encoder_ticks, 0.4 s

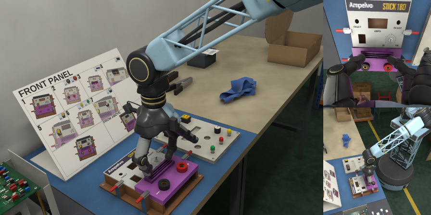R joints -46 62 -52 90 56 57 94, 780 183 94, 0 0 -100, -45 -89 0, 61, tips 0 -45 176, 30 123 158, 0 38 177, -30 123 159. Torso joints 549. Camera 592 814 621, 23 -85 -48, -97 -22 -7
1520,2749,1461,3071,2682,2694,3115,61,0,-45,176,30,123,158,0,38,177,-30,123,159,549

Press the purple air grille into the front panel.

1525,2758,1469,3068,2687,2686,3113,60,0,-43,176,30,125,157,0,40,177,-30,125,156,549
